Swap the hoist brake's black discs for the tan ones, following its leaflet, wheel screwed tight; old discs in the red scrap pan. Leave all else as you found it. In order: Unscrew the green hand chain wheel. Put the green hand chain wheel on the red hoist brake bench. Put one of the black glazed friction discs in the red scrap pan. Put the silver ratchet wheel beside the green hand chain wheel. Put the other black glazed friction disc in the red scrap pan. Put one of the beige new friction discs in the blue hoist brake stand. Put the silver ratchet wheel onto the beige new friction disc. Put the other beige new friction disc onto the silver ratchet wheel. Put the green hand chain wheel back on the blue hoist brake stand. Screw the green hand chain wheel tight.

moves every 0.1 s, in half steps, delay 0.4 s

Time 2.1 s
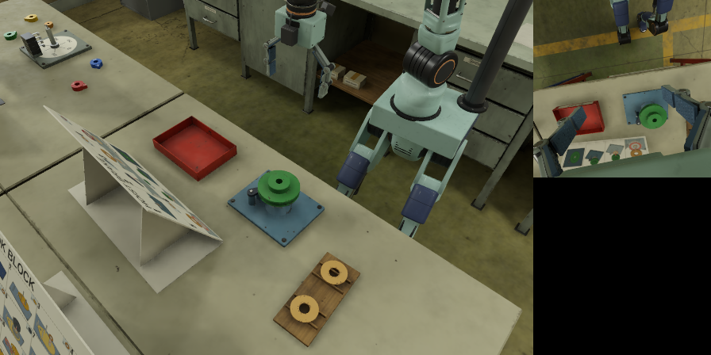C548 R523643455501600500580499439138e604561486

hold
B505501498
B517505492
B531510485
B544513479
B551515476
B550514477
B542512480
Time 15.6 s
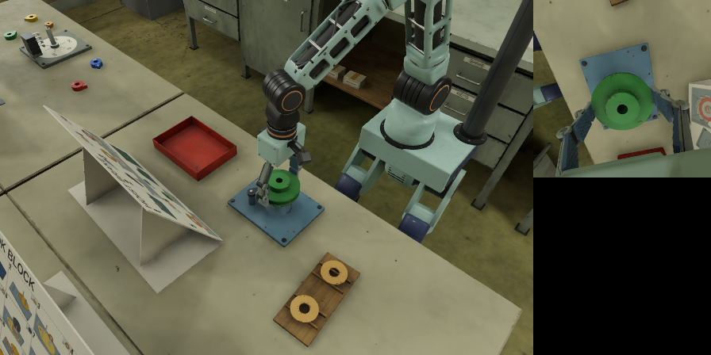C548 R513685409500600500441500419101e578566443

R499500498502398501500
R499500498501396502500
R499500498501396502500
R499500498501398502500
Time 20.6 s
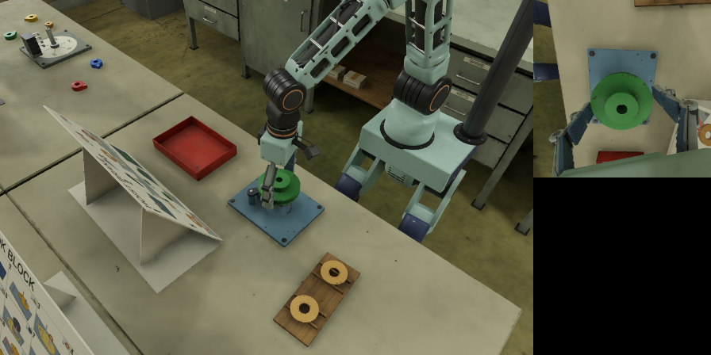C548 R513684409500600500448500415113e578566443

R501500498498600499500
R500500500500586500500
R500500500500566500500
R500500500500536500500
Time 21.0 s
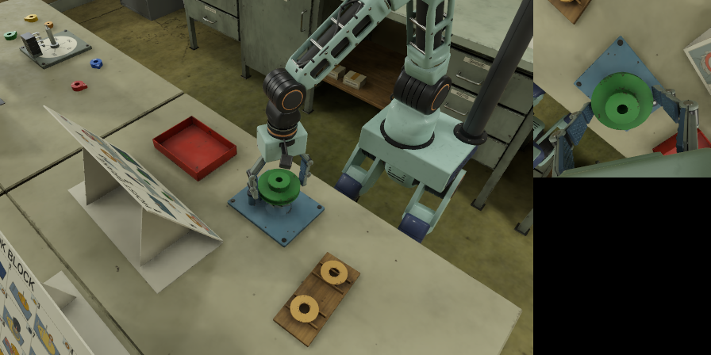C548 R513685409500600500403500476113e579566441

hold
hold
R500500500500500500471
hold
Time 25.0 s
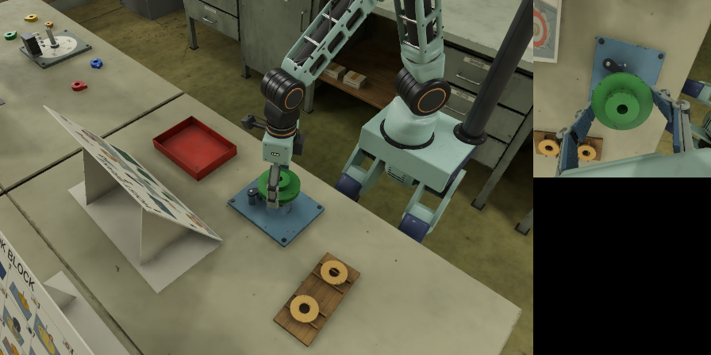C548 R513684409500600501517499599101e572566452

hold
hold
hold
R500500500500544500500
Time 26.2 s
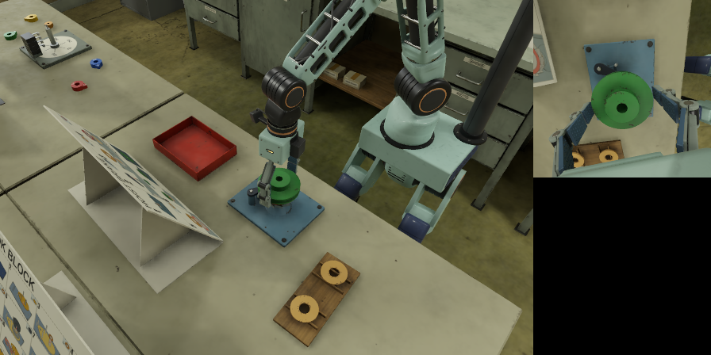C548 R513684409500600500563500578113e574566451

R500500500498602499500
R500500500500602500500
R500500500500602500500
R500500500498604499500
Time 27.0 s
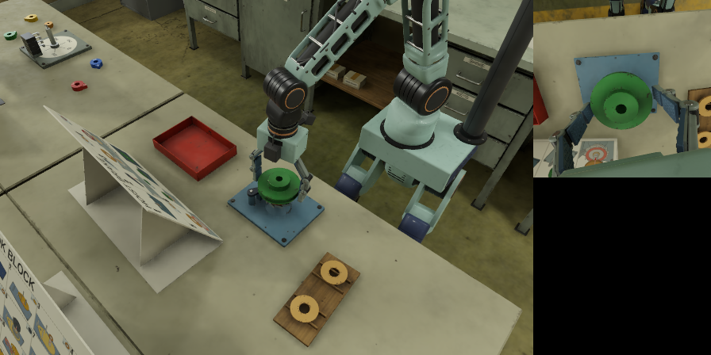C548 R513684409500600500579500438113e576565447

R500500500500604500500
R500500500500602500500
R499500502498604499500
R500500500498602499500
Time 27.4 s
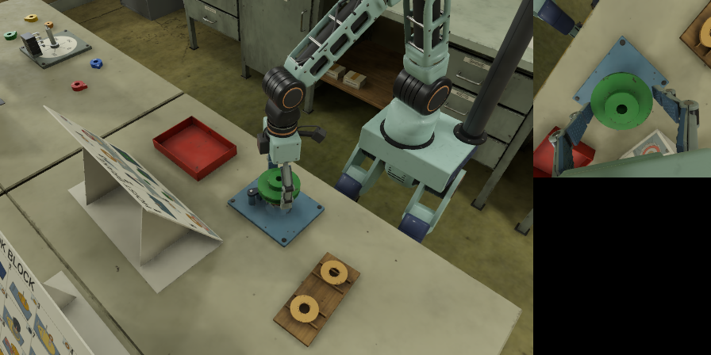C548 R513684409500600500513500401113e577565445

R500500500498600499500e501500496
R500500500500602500500
R500500500500604500500
R501502498498602499500
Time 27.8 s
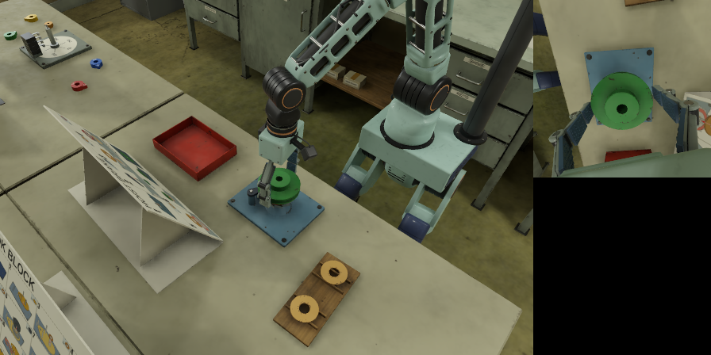C548 R513684409500600500439500420113e579565443

R500500500498600499500
R500500500500586500500
R501500498500566500500
R500500500500534500500
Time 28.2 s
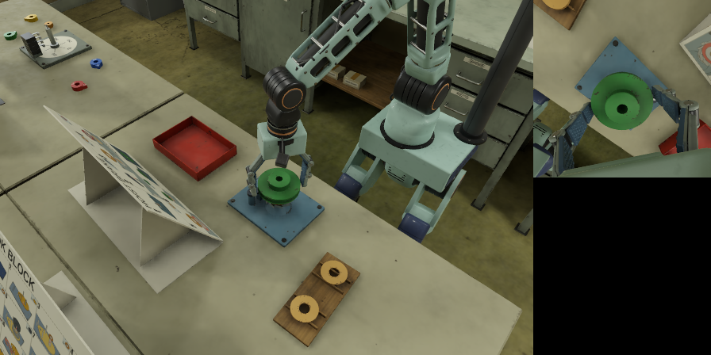C548 R513684409500600500401500485113e579565442

R499500502500510500500
hold
R501500498500500500471
hold
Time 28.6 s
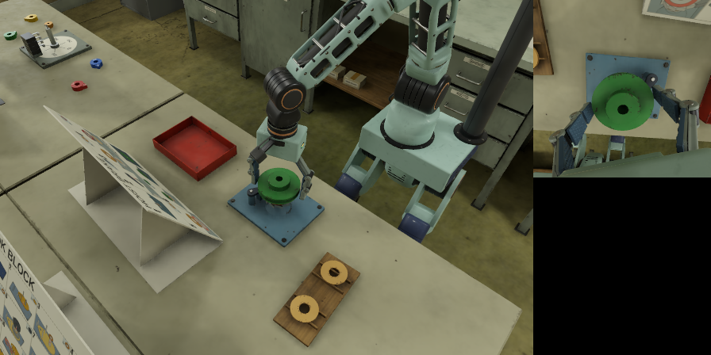C548 R513684409500600500409500542113e580566440

R500500500
hold
hold
hold
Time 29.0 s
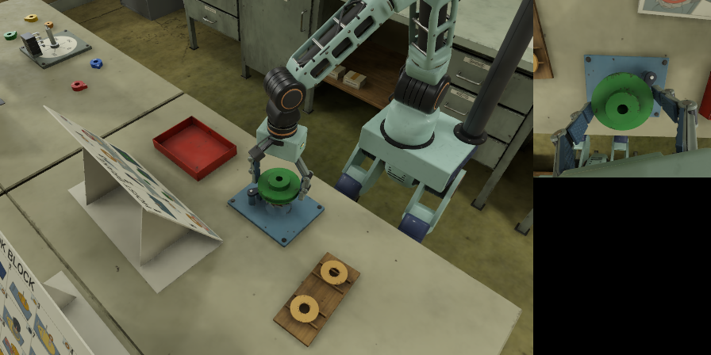C548 R513684409500600500410500544107e580566439

R500500500500492500500
R502500501500454500500
R502498501500412500500
R500498500502396501500
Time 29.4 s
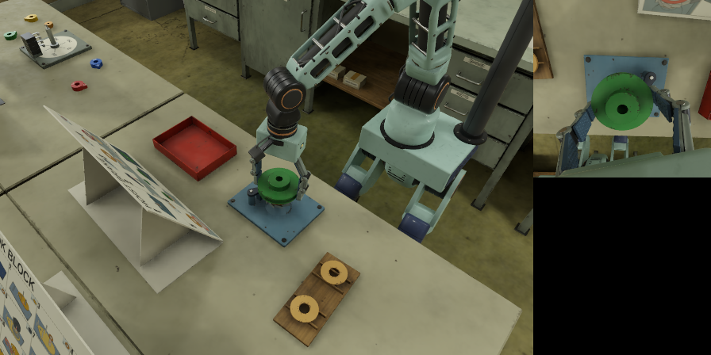C548 R513684409500600500410500544101e581566439

R500498500502392501500
R500496500502394501500
R500496500502394501500
R500496500502392501500
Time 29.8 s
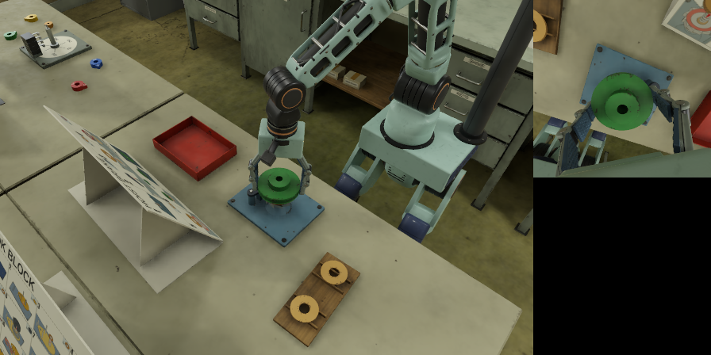C548 R513684409500600500400500500101e580565441

R500494500500392500500
R498494499500390500500
R498494499501394502500
R498494499501392502500
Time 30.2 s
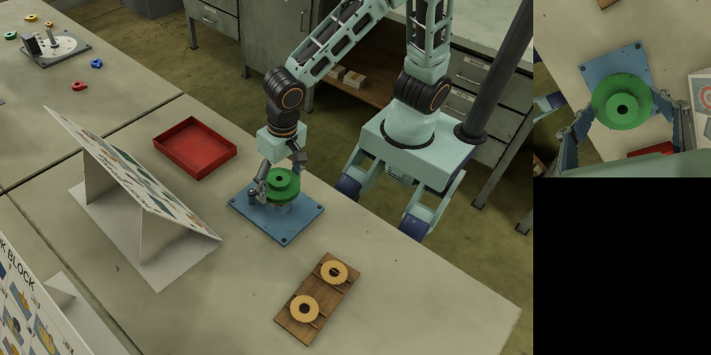C548 R513684409500600500431500427101e579565443

R498492499502394501500
R499492498502392501500
R499492498501392502500
R499490498501392502500
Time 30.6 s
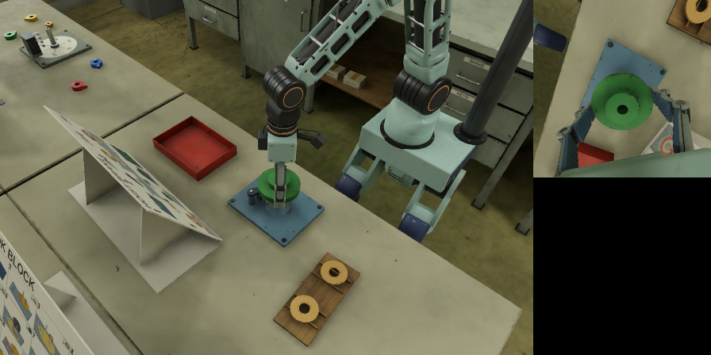C548 R513683409500600500507500400101e578565445

R499490498501392502500
R499490498501394502500
R501488496501394502500
R501488496501390504500
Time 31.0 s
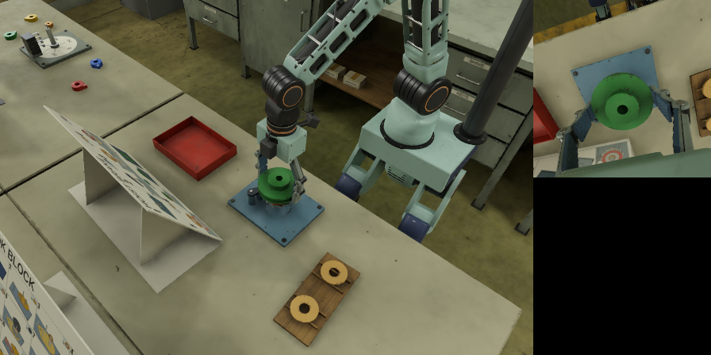C548 R513683410501600499578499438101e577565447

R501488496501392504500
R501486496501390504500
R501486496499392504500
R503486497499392504500
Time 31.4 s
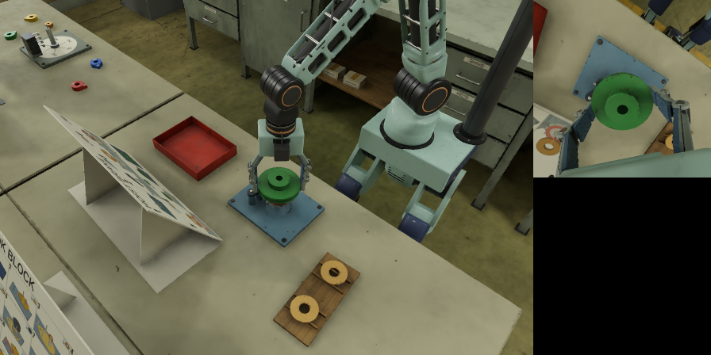C548 R513683410502600500599498514101e575565449

R503486497499394504500
R502486499497412503500
R502486499500434500500
R502482499500466500500
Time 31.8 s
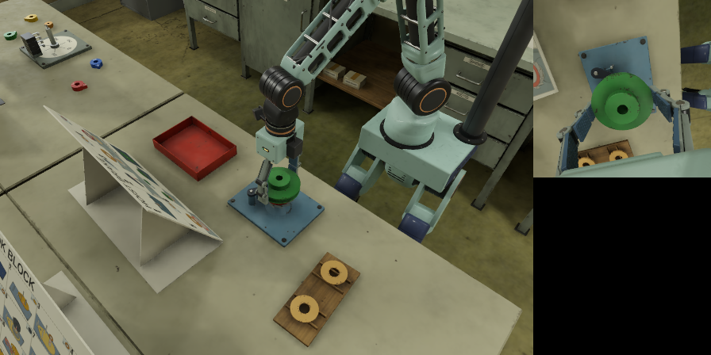C548 R513683409501600501556499583101e574566451

R502476499500490500500
R502470499
R502470499
R500476500
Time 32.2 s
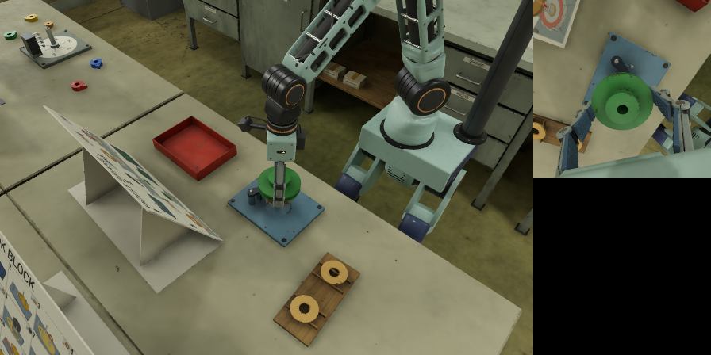C548 R513682409500600500500500600101e574565453

R499478502
hold
hold
R496490483500502500500
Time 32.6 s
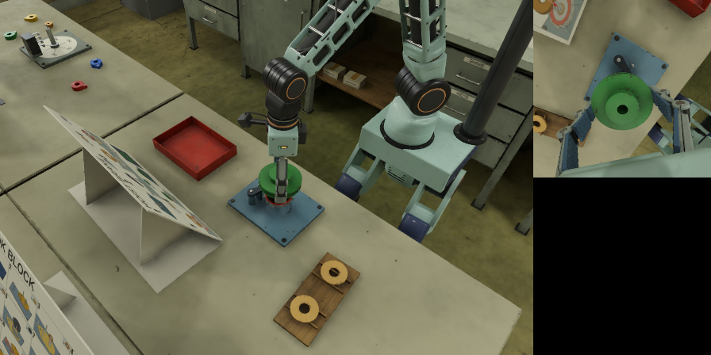C548 R513678409500600500499500600101e576565453

R490486460500506500500
R483486430500510500500e461518482
R480490410500514500500
R476492401498516501500
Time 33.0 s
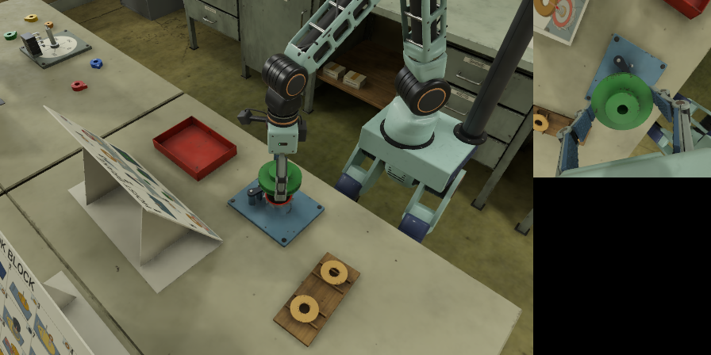C548 R513677409500600500499500600101e577564453

R476492395498514501500
R477494397498514501500
R478502401498514501500
R479526414498514501500
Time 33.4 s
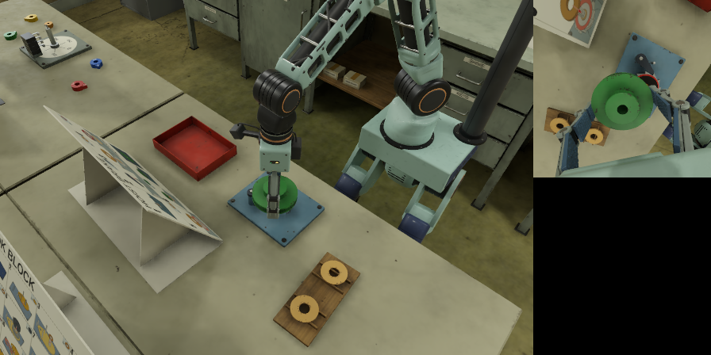C548 R509676393501600501508499600101e569568449

R481554429498514501500
R487572455498512501500
R495574478498510501500
R499556496
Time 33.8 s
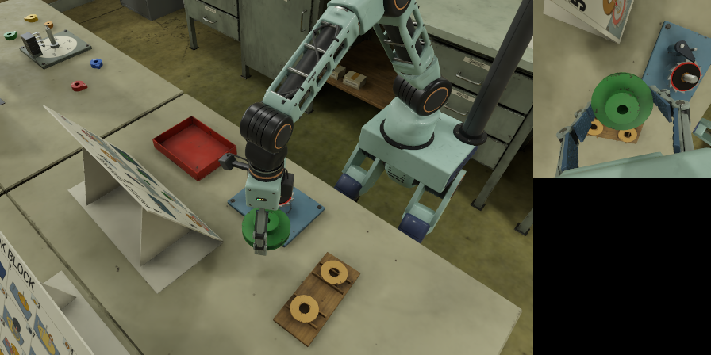C548 R504677371500600501519499598101e558577436

R499538502
R499520502
R501512502
R501504502
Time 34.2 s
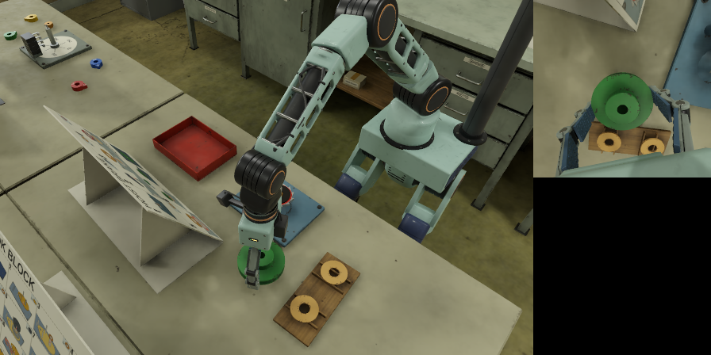C548 R502695362500600501527499596101e551587426

R499500502
hold
R499504502500500500515
hold
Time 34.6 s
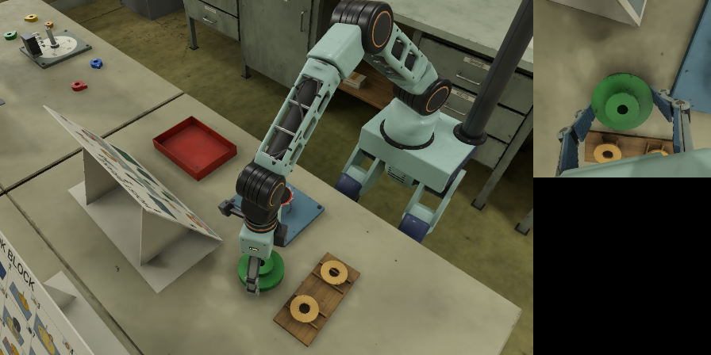C548 R502701362500600500527500596101e549589425

hold
R502502501
R502498501
R502488501
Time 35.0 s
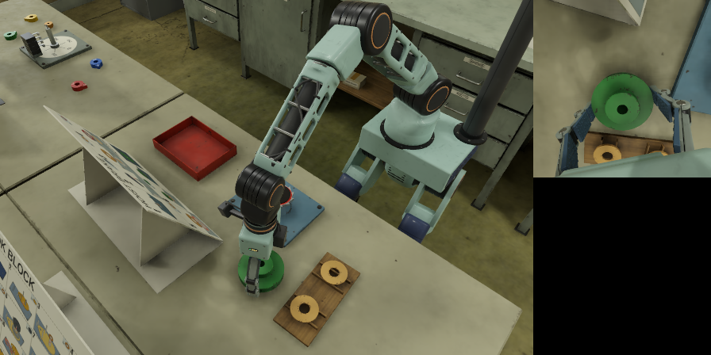C548 R502702362500600500527500596105e548590424

R502474501
R500450500
R501430502
R503414511500502500500
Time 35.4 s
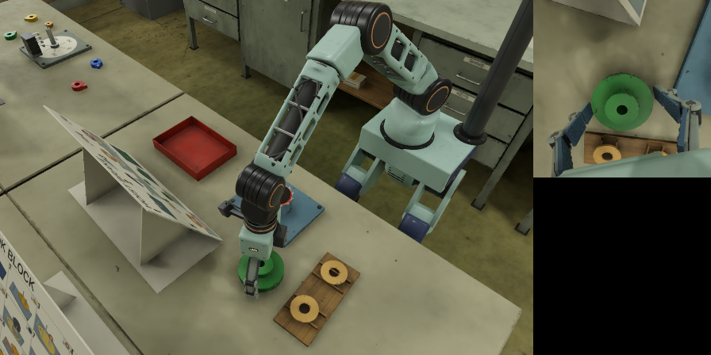C548 R502701362500600500527500596116e548590425

R506416524500506500460
R512430551500512500460
R519452577501514498460
R523476595501514498463
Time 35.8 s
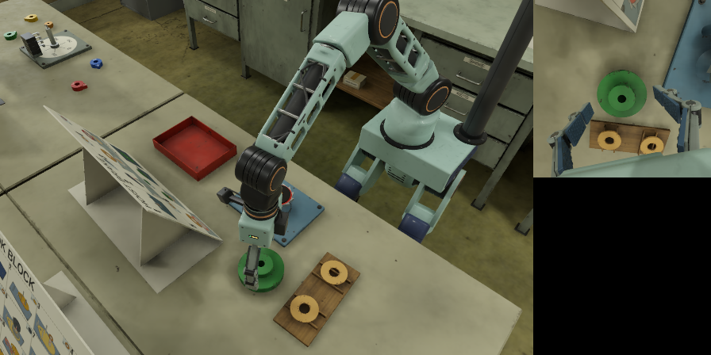C548 R502689363500600500527500596116e551586427

R524492599501514498500
R523500601502516499500
R523500601502516501500
R523506595500514500500
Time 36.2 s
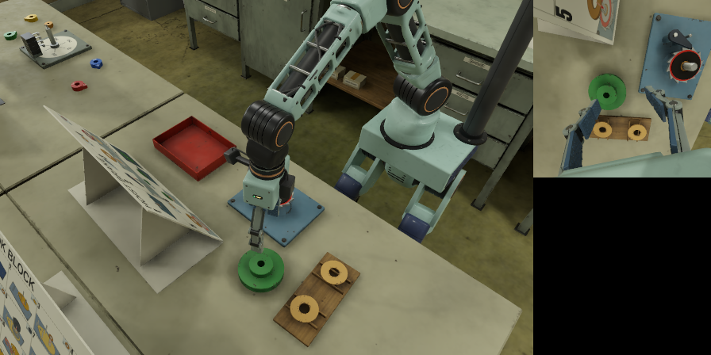C548 R505676376500600499535501594083e559576436

R521512586501514498500
R513518561502512499500
R508520533502508499500
R503514511
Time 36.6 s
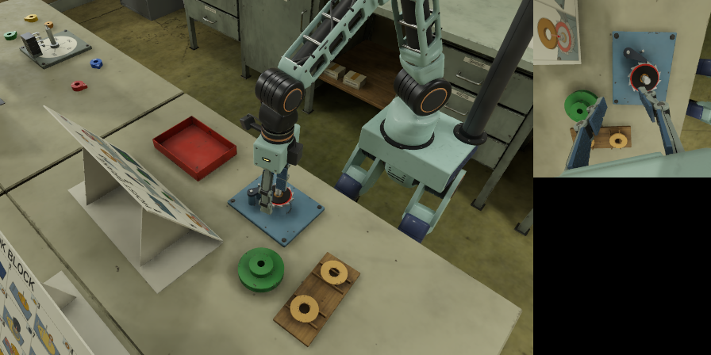C548 R510675398499600499546501589066e570567448

R501506504
hold
hold
R501518498
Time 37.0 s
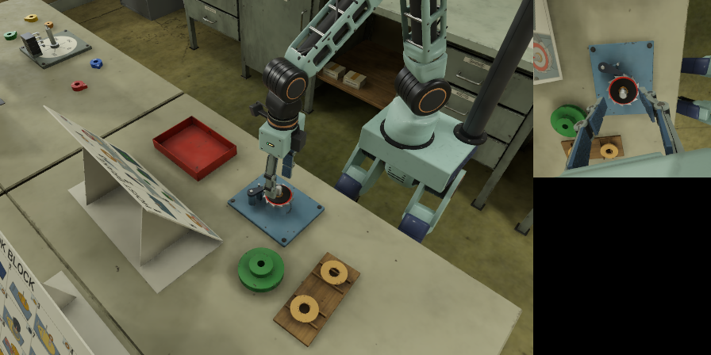C548 R513679409500600499553501585066e576565452

R501536498
R500536500
R500524500
R500516500
R500510500
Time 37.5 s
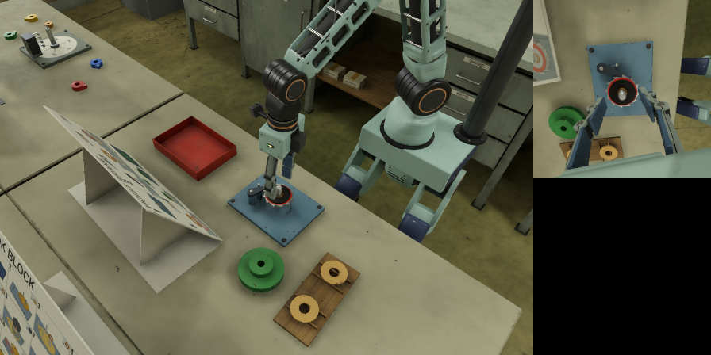C548 R513681409500600500553500585066e575565452

hold
R500502500
R500502500500500500488
hold
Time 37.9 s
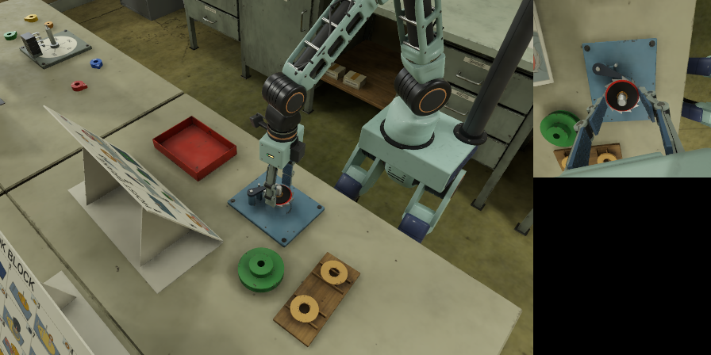C548 R513687409500600500553500585066e572566451

hold
hold
R500500500
R500492500
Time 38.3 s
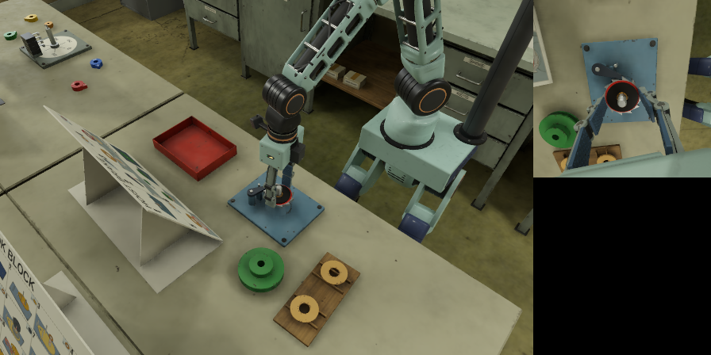C548 R513688409500600500553500585065e572566451

R500478500
R500454500
R495440505
R473450526500502500500
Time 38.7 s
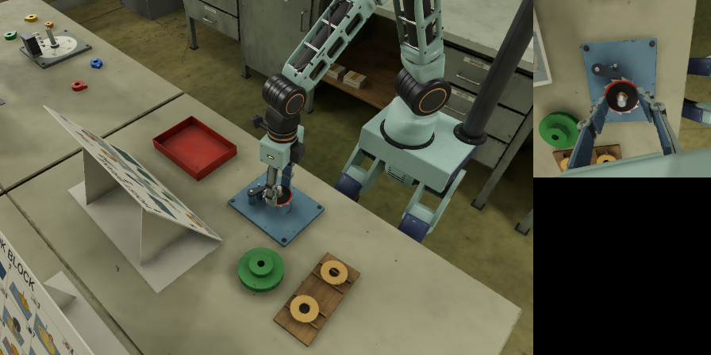C548 R513687409500600500553500585058e572566451

R448468549501504498500
R432484563501504498500
R427496568500504500500
R421500573501506502500
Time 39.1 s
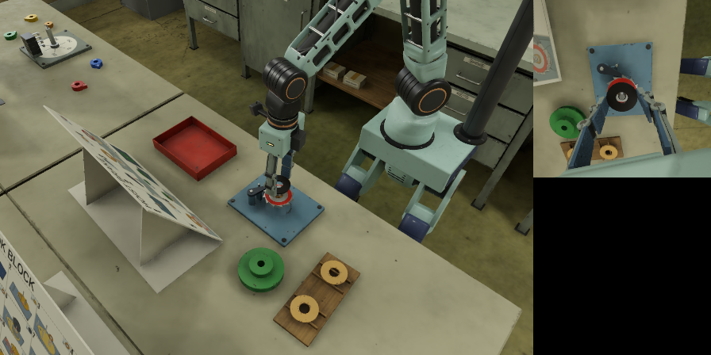C548 R512677410499600500553500585058e576565452

R421500573501508502500
R421500573500506500500
R422500571500506500500
R424500569501506502500
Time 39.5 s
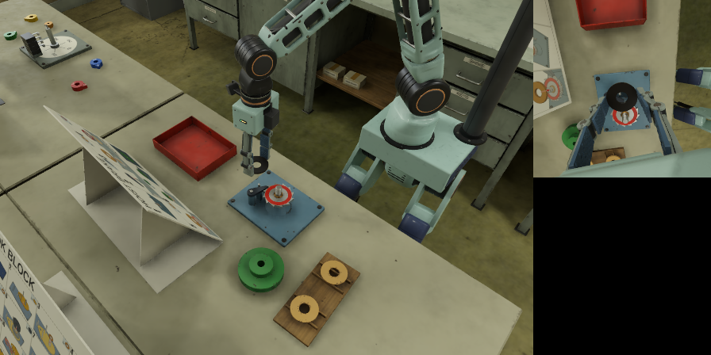C548 R497674424501600500556500583058e571566455

R424500571501506502500
R421500573501506502500
R424502569499506502500
R425508567499506502500
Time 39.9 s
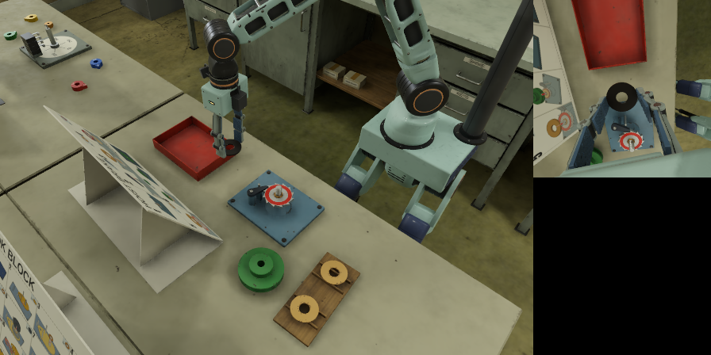C548 R480674439501600500560500580058e560571459

R427518568502506501500
R440542557502506501500
R457562537499506502500
R476560521499506502500
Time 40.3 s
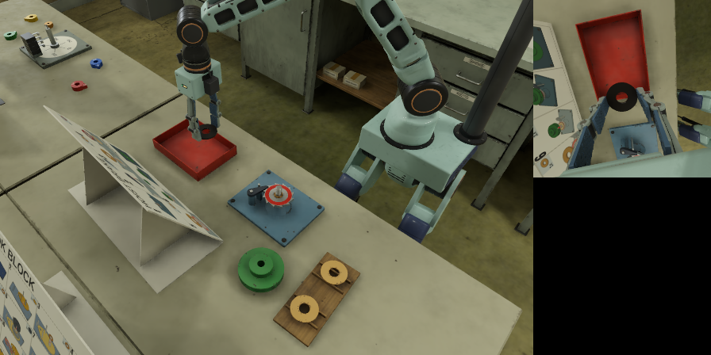C548 R463674454500600500563500578058e549579463

R492542506501504502500
R500520500
hold
hold
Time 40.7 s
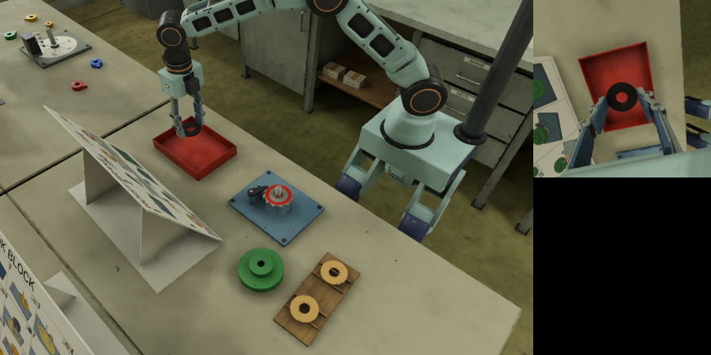C548 R451685465501600500567500575058e536590467

hold
R502524499500502500500
R505544497
R505548497
R501536498
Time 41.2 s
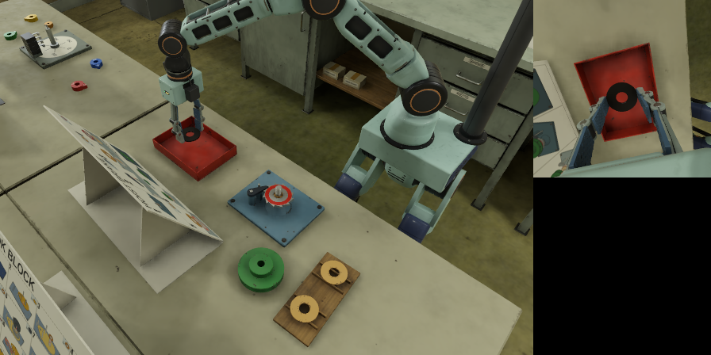C548 R451688465500600500568500574058e535592467

R500528500
R500520500
R500510500
R500506500
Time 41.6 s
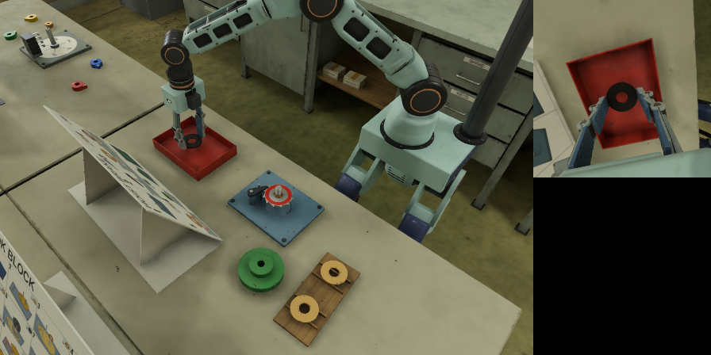C548 R452696465500600500568500573058e534594467

R500506500
R500504500500500500512
hold
hold
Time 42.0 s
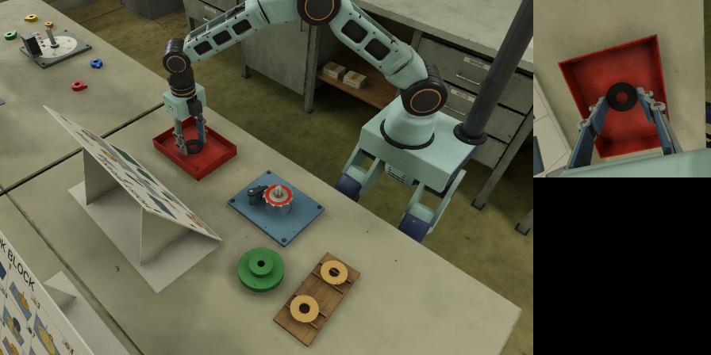C548 R452700465500600500568500573058e532595467

hold
R500498500
R500488500
R500476500
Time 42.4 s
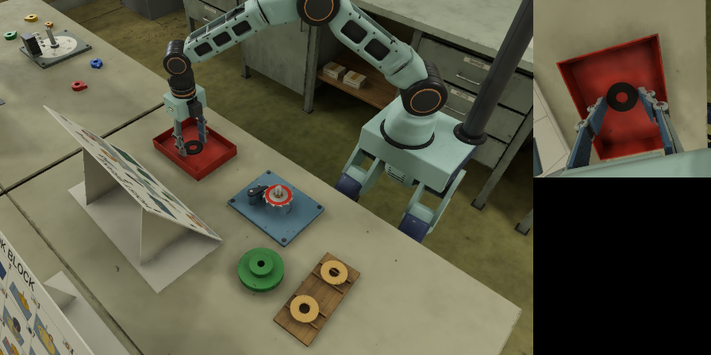C548 R452701465500600500568500573070e532595467

R500458500
R500440500
R508422494
R519416484498498499500
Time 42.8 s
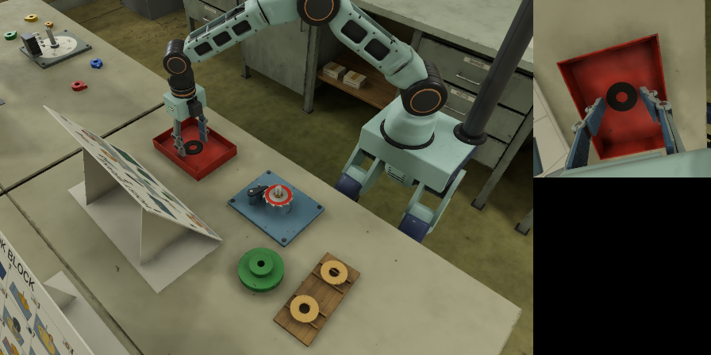C548 R452700465500600500568500573071e532595467

R538426466498496499500
R557444449500494500518
R571470434501494498500
R576490429501494498500
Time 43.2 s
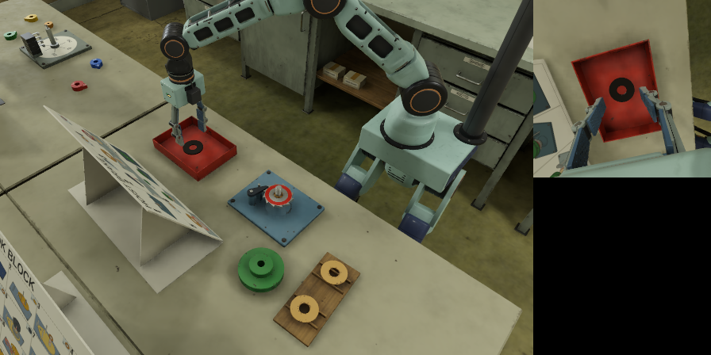C548 R452688464500600500568500573070e536590467

R577500427501494498500
R577500427501492498500
R579500427499492498500
R578500429498494499500
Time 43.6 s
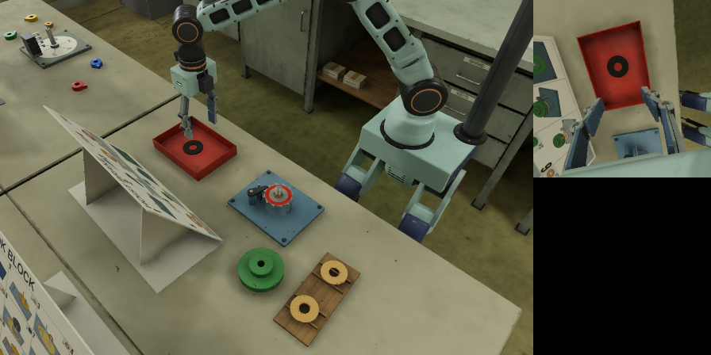C548 R463675454499600500565500576081e548580464

R576500429500494500500
R577500427501494498500
R579500427499494498500
R576502431499494498500
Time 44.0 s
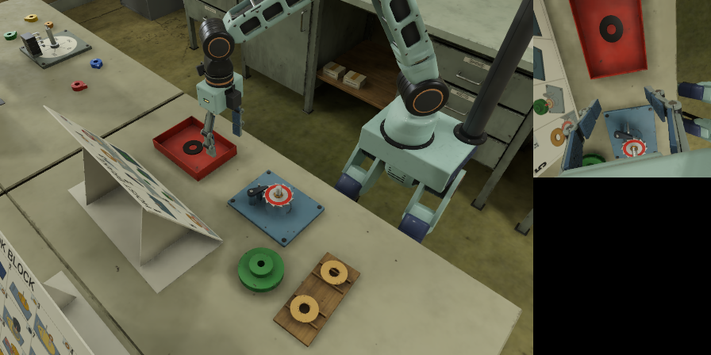C548 R481675439500600500561500579088e560571459

R573506432501494498500
R568512437501494498500
R549518455498494499500
R527520476498496499500
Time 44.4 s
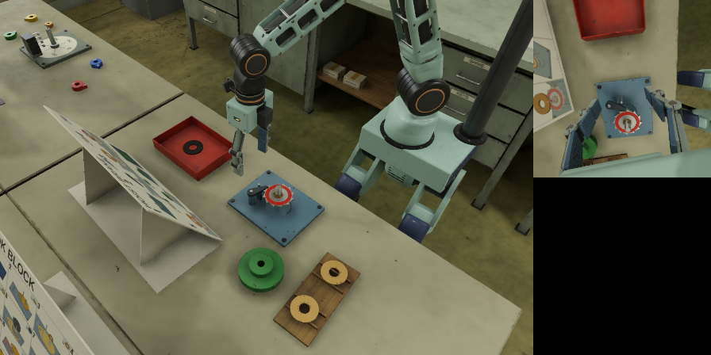C548 R498675423499600500558500582088e571566455

R511514490
R503506497
hold
hold
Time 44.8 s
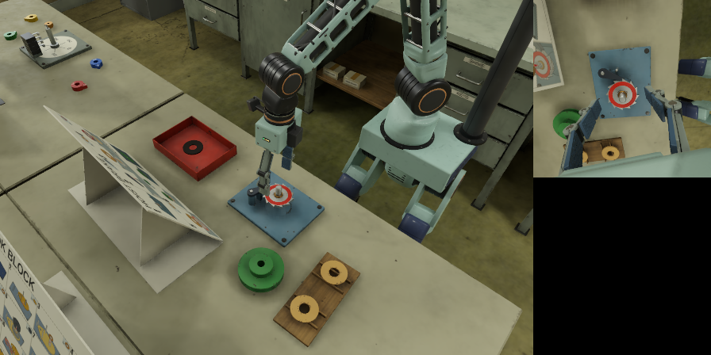C548 R512678410499600500554500584088e577565453

hold
R500520500
R498538499
R498540499
